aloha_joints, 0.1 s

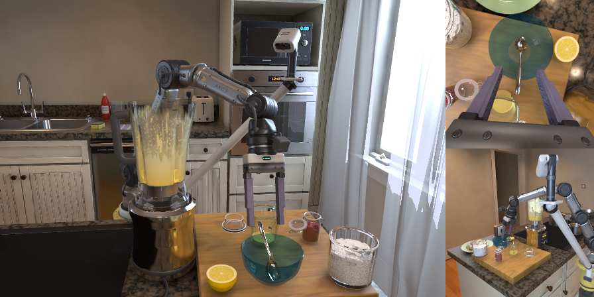R joints -41 31 -7 84 -15 58 -139, 444 313 143, 34 0 -94, 11 -99 4, 55. Camera 1061 137 464, -96 13 -25, 13 99 1
[-0.712, 0.533, -0.122, 1.463, -0.266, 1.017, -2.431, 0.69]

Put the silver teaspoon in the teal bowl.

[-0.747, 0.462, -0.118, 1.529, -0.344, 0.966, -2.348, 0.85]
